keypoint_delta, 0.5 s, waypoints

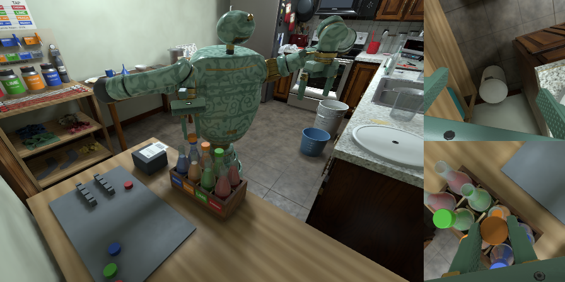R -68 355 571, 12 88 -45, -97 0 -25, 32. L 386 266 723, 0 100 0, 94 0 34, 110. Base. Camera 615, 0 55 83, 100 0 0

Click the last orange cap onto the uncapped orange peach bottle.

R505527481468499491529499507 L500500500 B500500501
